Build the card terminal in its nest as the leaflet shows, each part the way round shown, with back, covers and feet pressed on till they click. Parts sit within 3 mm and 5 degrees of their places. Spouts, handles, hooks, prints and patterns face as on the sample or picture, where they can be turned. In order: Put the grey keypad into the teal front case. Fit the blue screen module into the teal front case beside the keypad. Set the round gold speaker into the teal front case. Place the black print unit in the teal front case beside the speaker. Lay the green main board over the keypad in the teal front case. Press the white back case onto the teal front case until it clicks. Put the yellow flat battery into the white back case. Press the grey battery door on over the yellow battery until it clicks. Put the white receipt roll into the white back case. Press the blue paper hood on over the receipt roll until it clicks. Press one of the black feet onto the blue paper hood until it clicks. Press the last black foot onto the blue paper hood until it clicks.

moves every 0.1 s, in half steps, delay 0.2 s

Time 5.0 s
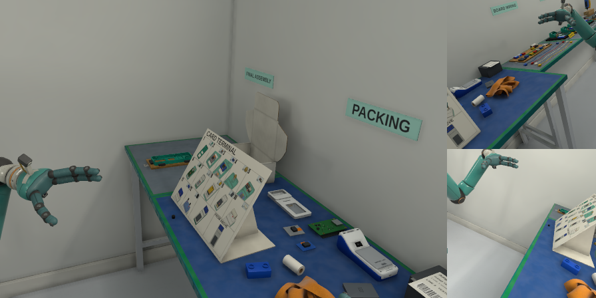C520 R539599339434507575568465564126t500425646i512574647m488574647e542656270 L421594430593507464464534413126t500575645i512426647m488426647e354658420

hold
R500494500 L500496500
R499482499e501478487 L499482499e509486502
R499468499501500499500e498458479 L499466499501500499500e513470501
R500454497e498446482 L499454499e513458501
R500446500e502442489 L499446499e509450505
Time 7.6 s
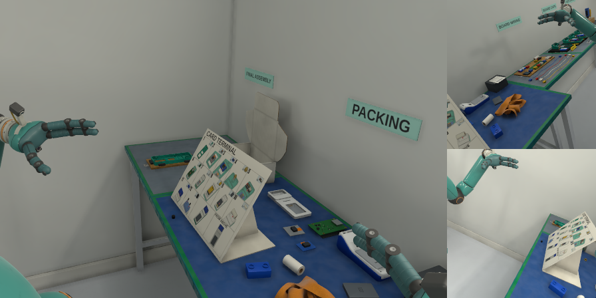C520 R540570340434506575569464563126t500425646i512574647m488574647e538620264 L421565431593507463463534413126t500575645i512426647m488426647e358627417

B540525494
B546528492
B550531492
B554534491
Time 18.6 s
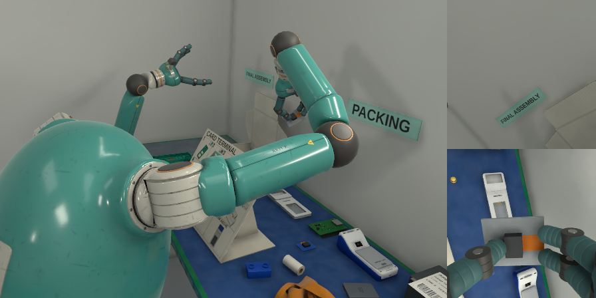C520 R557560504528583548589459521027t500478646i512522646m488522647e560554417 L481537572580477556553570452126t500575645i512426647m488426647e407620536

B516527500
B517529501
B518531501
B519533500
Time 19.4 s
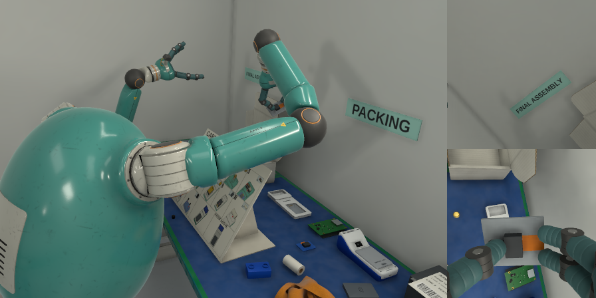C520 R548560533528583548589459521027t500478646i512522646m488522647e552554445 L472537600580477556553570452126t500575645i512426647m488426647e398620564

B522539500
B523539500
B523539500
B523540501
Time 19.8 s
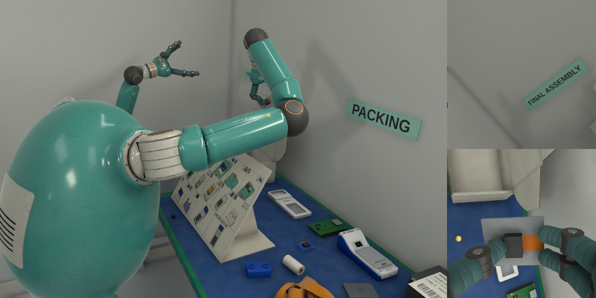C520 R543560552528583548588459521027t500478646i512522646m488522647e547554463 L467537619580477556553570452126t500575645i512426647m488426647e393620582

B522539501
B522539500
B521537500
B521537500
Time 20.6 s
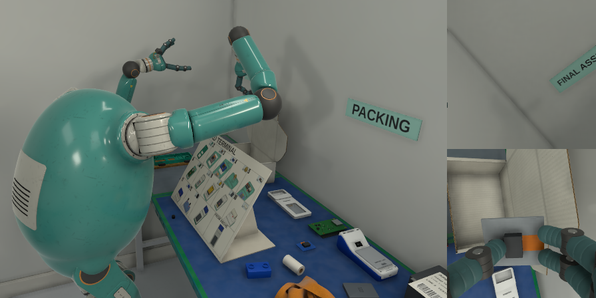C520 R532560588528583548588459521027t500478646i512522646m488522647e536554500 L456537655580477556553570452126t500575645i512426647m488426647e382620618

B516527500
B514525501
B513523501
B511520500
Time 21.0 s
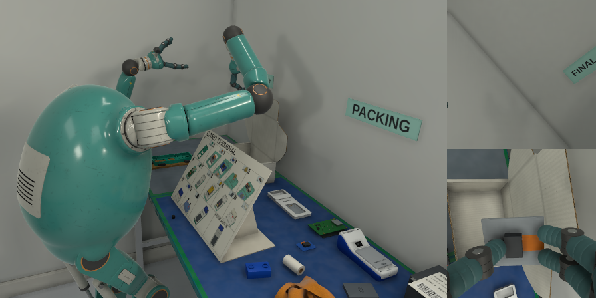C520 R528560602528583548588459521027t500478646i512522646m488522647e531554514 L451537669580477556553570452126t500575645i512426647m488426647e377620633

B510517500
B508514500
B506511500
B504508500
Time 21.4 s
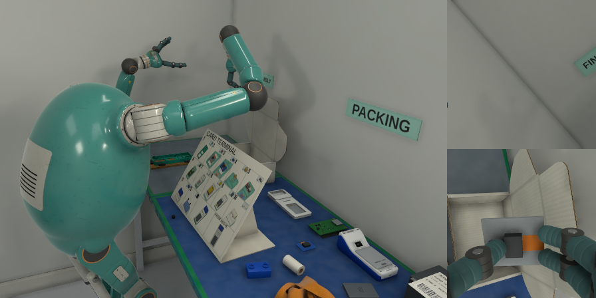C520 R525560612528583548588459521027t500478646i512522646m488522647e528554524 L448537679580477556553570452126t500575645i512426647m488426647e374620643

B503505500
hold
hold
hold
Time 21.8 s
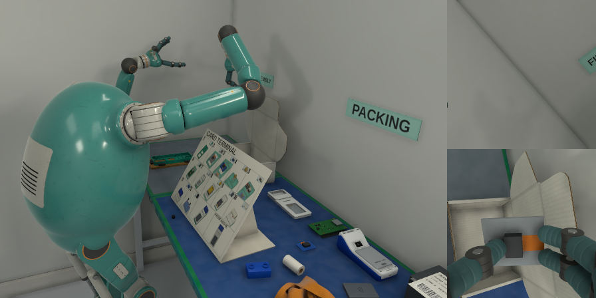C520 R523560615528583548588458521027t500478646i512522646m488522647e527554528 L447537682580477556553570452126t500575645i512426647m488426647e373620647

hold
hold
hold
hold
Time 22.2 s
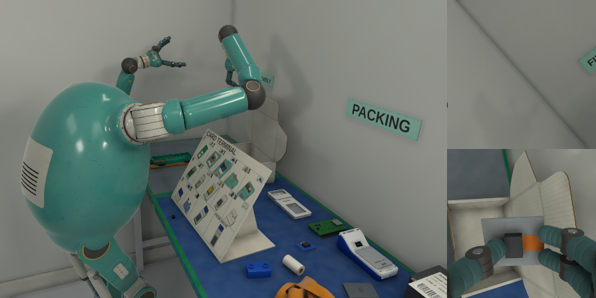C520 R524560614528583548588459521027t500478646i512522646m488522647e527554528 L447537682580477556553570452126t500575645i512426647m488426647e373620647

hold
Re500488493
Re500468480
Re498456473
Re496452469
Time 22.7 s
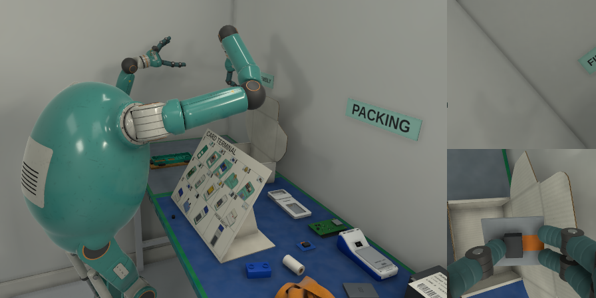C520 R524560615528583548588459521027t500478646i512522646m488522647e527553528 L448537682580477556553570452126t500575645i512426647m488426647e373620647

Re493454472
Re491454476
Re488452476
Re487456480
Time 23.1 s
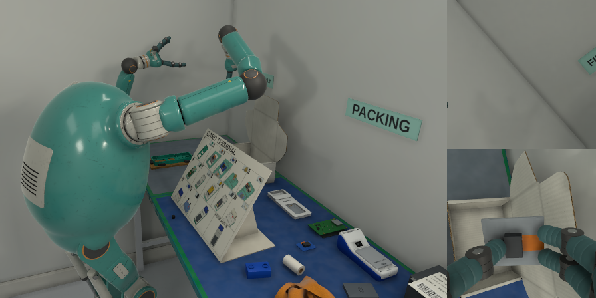C520 R524560615528583548588458521027t500478646i512522646m488522647e526543522 L447537682580477556553570452126t500575645i512426647m488426647e373620647

Re487458478
Re486460482
Re482458484 Le499498494
R501500498e486470489
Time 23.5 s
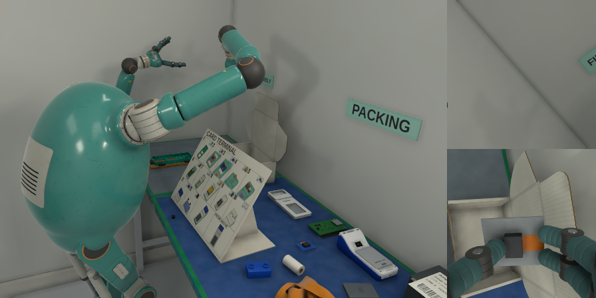C520 R524560615528583548588459521027t500478646i512522646m488522647e524534517 L447537682580477556553570452126t500575645i512426647m488426647e373620647

Re494488495
hold
hold
hold
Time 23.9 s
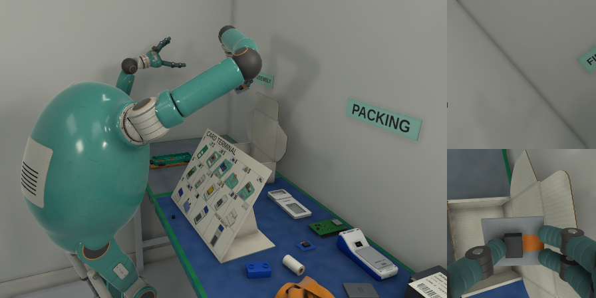C520 R524560614527584547589459521027t500478646i512522646m488522647e521528515 L448538682580478556553570452126t500575645i512426647m488426647e373621647

R482492504497500500500
R463486510495498504500
R438498516494498505500
R421518518491498506500
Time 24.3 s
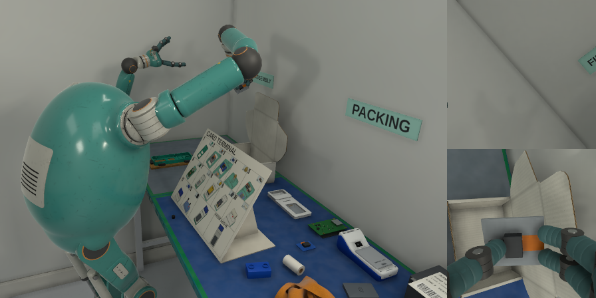C520 R522559615527584547589459522027t500478646i512522646m488522647e520527516 L448537682580477556553570452126t500575645i512426647m488426647e373620647

R408534519488498506500
R406542519488498506500e474490551
R404548521488498509500
R407550520488498509500
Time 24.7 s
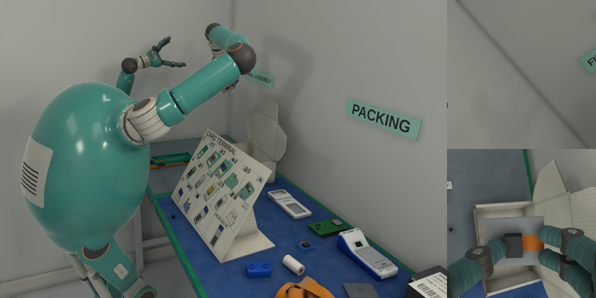C520 R506562618523588542590464526027t500478646i512522646m488522647e517525524 L447537682580477556553570452126t500575645i512426647m488426647e373620647

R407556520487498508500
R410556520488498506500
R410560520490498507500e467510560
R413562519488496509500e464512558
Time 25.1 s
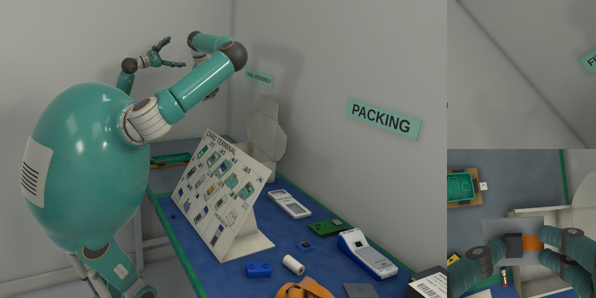C520 R486573622518592534591471530027t500478646i512522646m488522647e510525537 L448537682580477556553570452126t500575645i512426647m488426647e373620647

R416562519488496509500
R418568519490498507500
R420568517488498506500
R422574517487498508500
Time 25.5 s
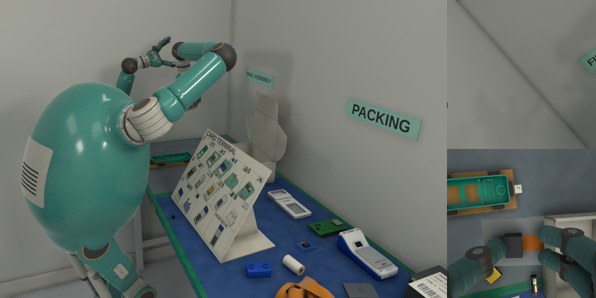C520 R467586626512596526592479534027t500478646i512522646m488522647e503528550 L448537682580477556553570452126t500575645i512426647m488426647e373621647

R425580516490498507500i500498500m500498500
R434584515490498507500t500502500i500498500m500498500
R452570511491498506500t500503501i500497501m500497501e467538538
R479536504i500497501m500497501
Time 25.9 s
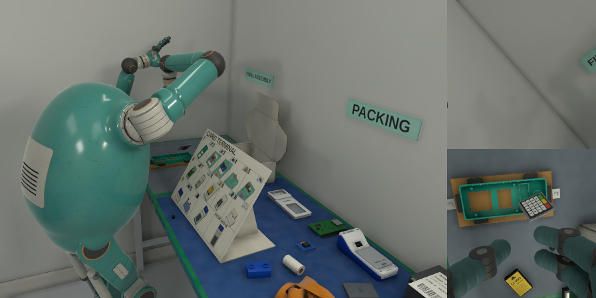C520 R450602630507598517592487537019t500482645i512518646m488519646e493537563 L447537682580477556553570452126t500575645i512426647m488426647e373620647

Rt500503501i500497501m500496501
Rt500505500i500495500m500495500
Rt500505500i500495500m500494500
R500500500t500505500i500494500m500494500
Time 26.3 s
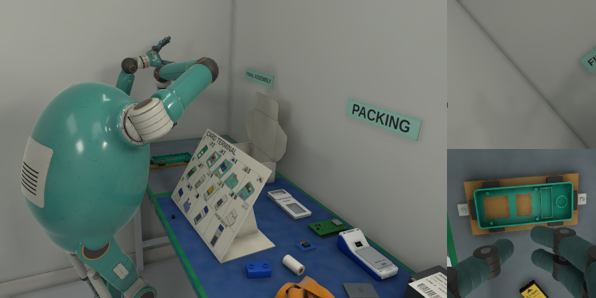C520 R443612631505599513592491538013t500485646i512516647m488515647e489542568 L447537682580477556553570452126t500575645i512426647m488426647e373620647

Rt500495500i500503500m500503500
Rt500486500i500512500m500513500
Rt500484500i500515500m500515500
hold
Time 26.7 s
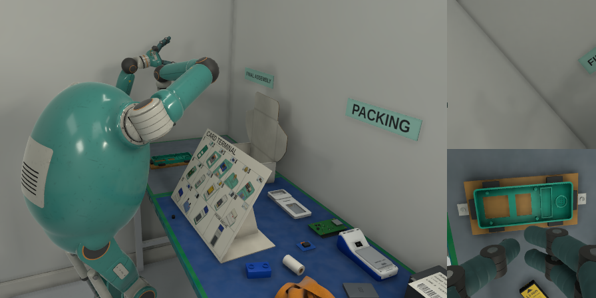C520 R443612631505599513592491538004t500489646i512511647m488510647e489542568 L447537682580477556553570452126t500575645i512426647m488426647e373620647

hold
hold
hold
hold
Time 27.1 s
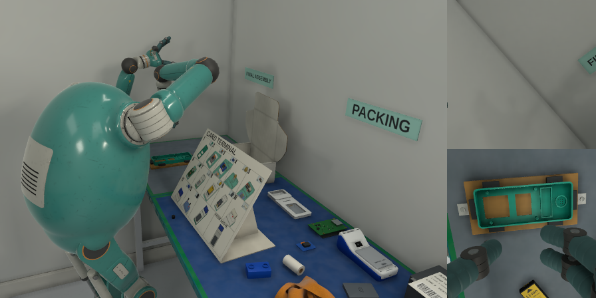C520 R444612631505599513592491538034t500474646i512525647m488524647e489542568 L447537682580477556553570452126t500575645i512426647m488426647e373620647

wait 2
B500499497
B500496486
B499492470
B498488454
B498485442
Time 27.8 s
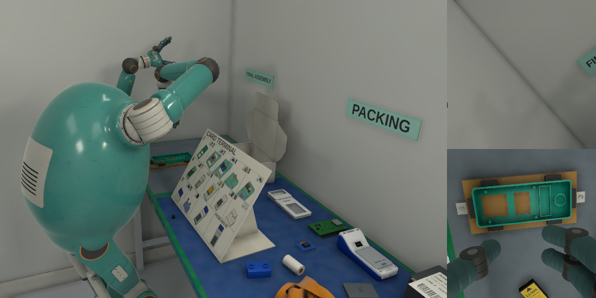C520 R445612630505599513593491536035t500473646i512526647m488525647e490541566 L450537681581477555553570451126t500575645i512426647m488426647e376620647

B498483435
B498482432
B498483434
B498485442
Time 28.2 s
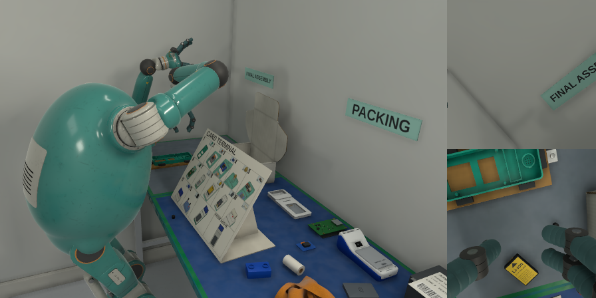C520 R465612616507599512597491521035t500473646i512526647m488525647e498541546 L478537665588477541544570444126t500575645i512426647m488426647e399620645

B498488453
B499492467
B500496483
hold
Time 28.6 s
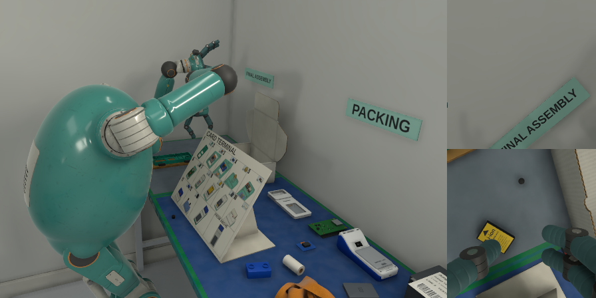C520 R483612598509599511600491503035t500473646i512526647m488525647e504541523 L505537644594477525533570437126t500575645i512426647m488426647e423620638

hold
hold
hold
hold
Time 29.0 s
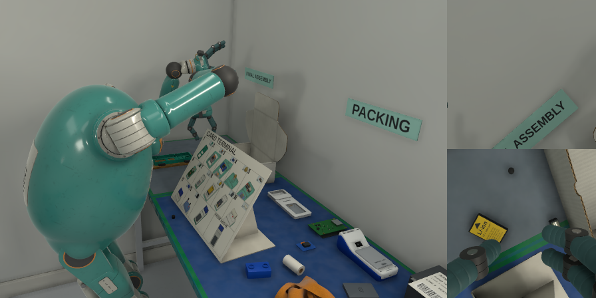C520 R486612595509599510600491500035t500473646i512526647m488525647e504542519 L509537641595477522532570436126t500575645i512426647m488426647e427620636

hold
hold
R513492499507502504500 L491494510498498508500t500498500i500502500m500502500
R529484499514502508500 L484492523496496515500t500490500i500510500m500510500
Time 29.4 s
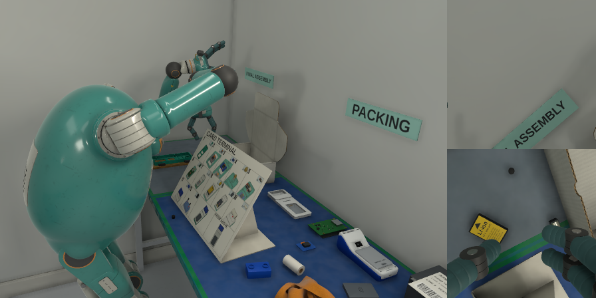C520 R486612595509599510600491500035t500473646i512526647m488525647e504541519 L509537641595477522532570436126t500575645i512426647m488426647e427620636

R549476496522504510500 L476510535494494523500t500488500i500512500m500512500
R565474490527508509500 L469538546492494529500t500489500i500511500m500511500
R583468483531514506500 L466556549491492533500t500492500i500511500m500511500e456486526
R595466476532516504500 L466564549491492535500t500494500i500511500m500511500e459490520
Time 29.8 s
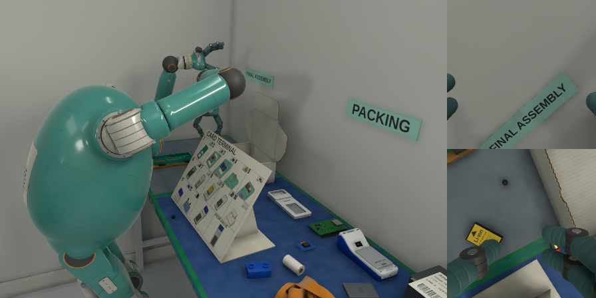C520 R493608595504597522600496497035t500473646i512526647m488525647e509542512 L505539646596490526525571434111t500565646i512437647m488437647e424615641

R602470467529518501500 L467570545490492537500t500495500i500511500m500511500e459490520
R600476458525520498500 L469574546488490536500t500494500i500511500m500511500e460490518
R597474453522520494500 L469574546488490536500t500493500i500511500m500511500e463490515
R594476448520520493500 L472572542488492536500t500492500i500511500m500511500e466490512
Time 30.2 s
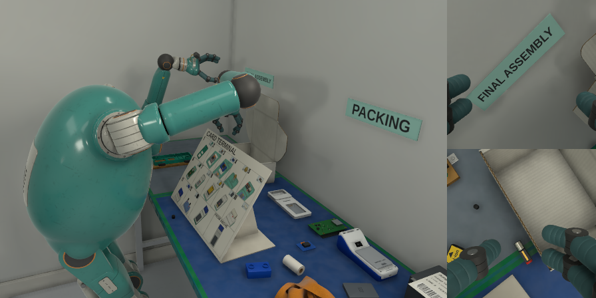C520 R514601589506590543599501484035t500473646i512526647m488525647e519544493 L497554657593517531510571430090t500557646i512450647m488450647e415613646

R592480444517522492500 L475576541486492536500t500492500i500512500m500512500e470492511
R589482439515522491500 L475576539486490536500t500491500i500512500m500512500e473494509
R586484434513522489500 L475580539486490536500t500491500i500512500m500512500e473492509
R581482430512522487500 L478578536487492534500t500491500i500505500m500505500e459478516
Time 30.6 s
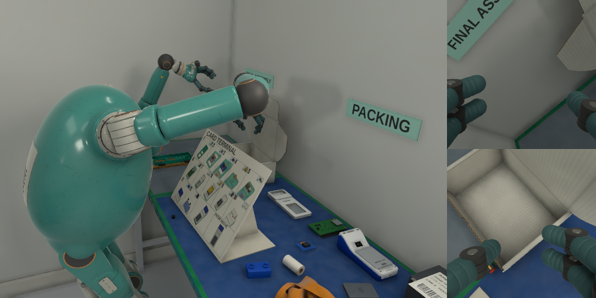C520 R535596578519582553595499469035t500473646i512526647m488525647e522544474 L491571666583544534497565424067t500547646i512463647m488463647e407611649

R578484425510522486500 L479584534484492535500t500489500i500506500m500506500e461478514
R574482424508522486500 L482582530485490533500t500488500e467474514
R571482420508522486500 L485584527485490533500t500496499i500504499m500504499e472474513
R566484416506522485500 L488588524485492533500t500485496i500513497m500513497e485478510
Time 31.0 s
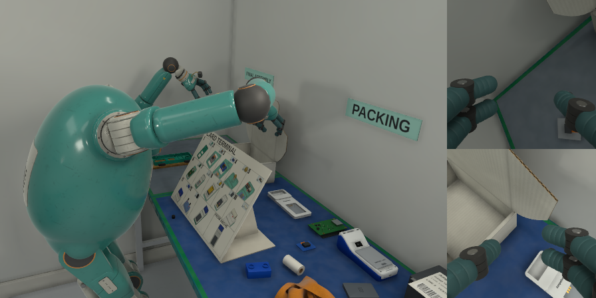C520 R552592563535575556588493453035t500473646i512526647m488525647e521544458 L486589674567567533486554417046t500535646i512472647m488472647e400608652

R562478413504522485500 L490588520483492533500t500496499i500502499m500502499e489474510
R558478412502522484500 L491590518481492532500t500487497i500508498m500508498
R555476409503522482500 L494590515481492532500t500502501i500494501m500494501
R549478408501522482500e471498445 L497594510481492534500e522486504
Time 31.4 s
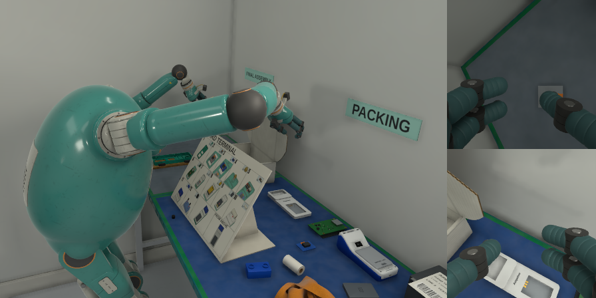C520 R567587544552568552578486439035t500473646i512526647m488525647e517544444 L483608679546585527481539410028t500525644i512480645m488480645e395603654

R545470407499524481500e469494446 L498592508481490532500t500505502
R540466405499522481500e466496448 L498592508482490530500
R532470409497520481500 L501588504482492528500
R528470416497520481500 L501580504485494527500
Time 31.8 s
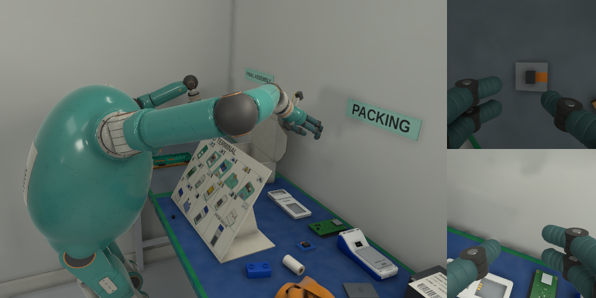C520 R578581524569559542564477427035t500473646i512526647m488525647e511544431 L481628681522596516480521404034t500526645i512475646m488475646e400601654

R520472433496516484500 L501566502486494523500
R513478450497512489500 L502550501489496518500
R507486473 L502526501496498509500
R503496490499502498500
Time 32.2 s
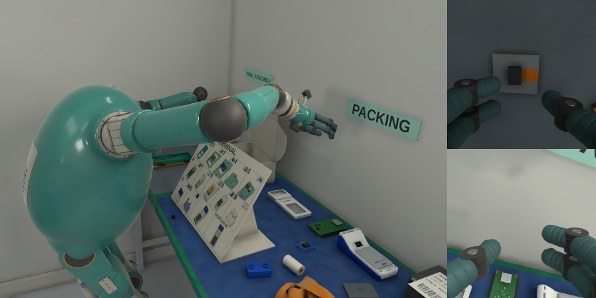C520 R583575507580550531551468420035t500473646i512526647m488525647e505544422 L481645682503600505482505402035t500526645i512475646m488475646e410603652

hold
hold
hold
L500500500
L501508502
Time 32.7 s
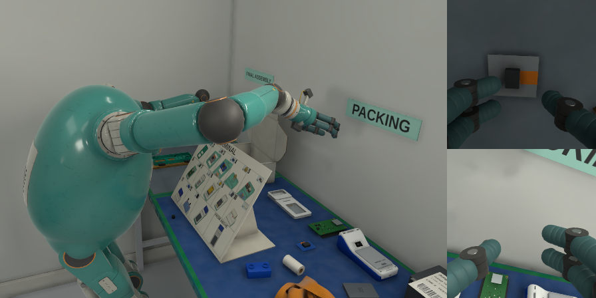C520 R584574505582549529549466420035t500473646i512526647m488525647e503544420 L481647682500600504482504402035t500526645i512475646m488475646e412603652

L503522505500498500500
L505530503500496500500
L505532503
L501528502
L500522500
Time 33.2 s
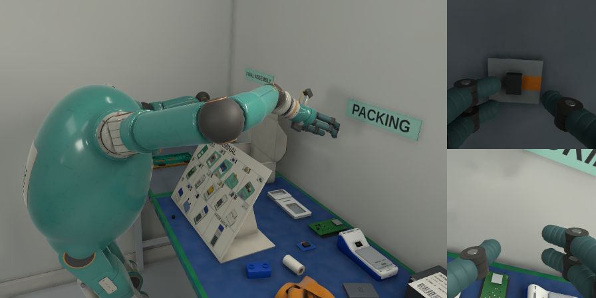C520 R584574505582549529549466420035t500473646i512526647m488525647e503544420 L481650682500600504484504401035t500526645i512475646m488475646e413604651

L500514500
hold
hold
Li500500501m500500501
